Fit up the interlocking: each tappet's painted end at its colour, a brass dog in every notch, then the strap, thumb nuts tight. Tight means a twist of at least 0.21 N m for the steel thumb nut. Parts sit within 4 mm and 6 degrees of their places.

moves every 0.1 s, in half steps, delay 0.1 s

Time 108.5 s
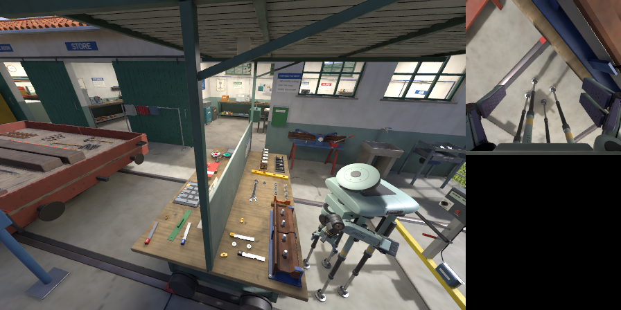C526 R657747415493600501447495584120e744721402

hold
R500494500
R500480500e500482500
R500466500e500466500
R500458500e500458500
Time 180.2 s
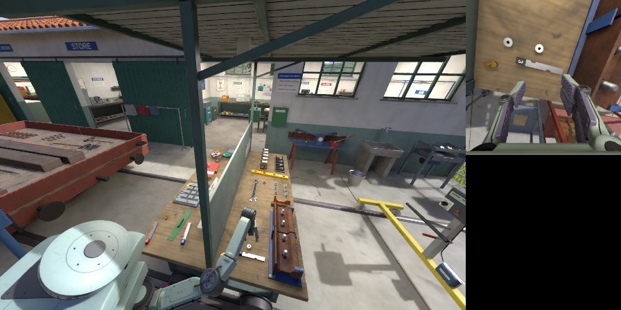C526 R536732419512599508599487503062e482706345

R502520502496480500500
R504536504494466500500
R504550504492452502500
R504562504490442502500
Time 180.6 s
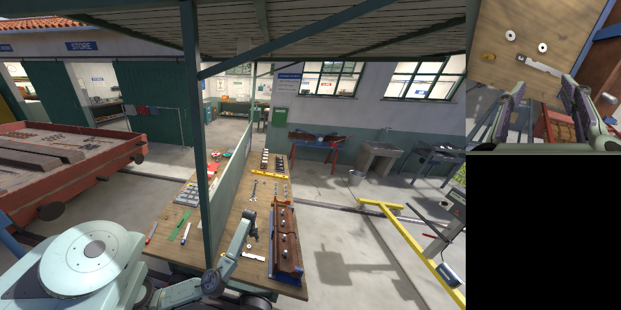C526 R537739420510599506595489528062e484710345

R504566506490438502500
R504566506492436502500
R506564504492436502500
R506564504492436502500
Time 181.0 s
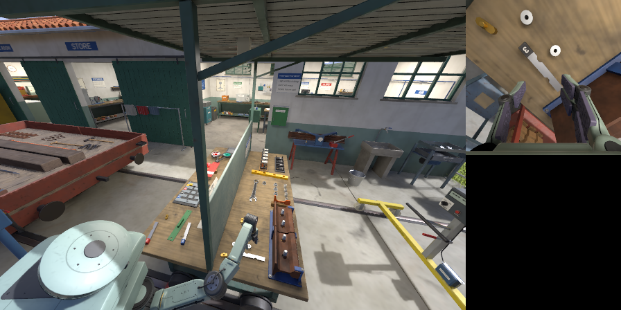C526 R538754421505600503571494570062e486717346

R504564504494438504500
R504560504496442504500
R504554504496448504500
R502540504496460502500
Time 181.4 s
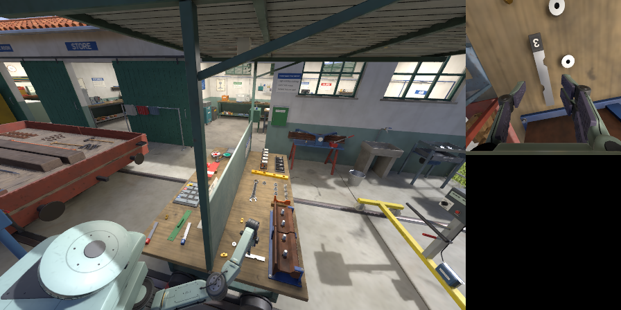C526 R539767421501600501535499594062e487724348

R502524502498474502500
R500510500500488502500
R500504500
hold
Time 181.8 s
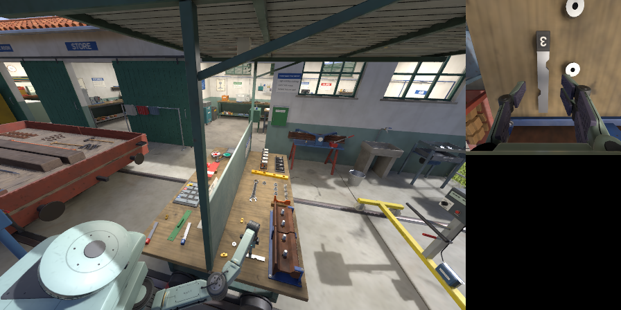C526 R539770422500600500523500597062e487725349

hold
R498518500500500500480
R498538500
R500546500
R500544500
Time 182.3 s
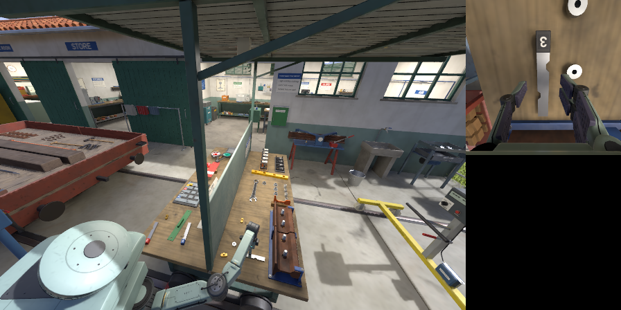C526 R539775422500600500523500597051e488729348

R498538500500500498500
R500528500
R500516500
hold
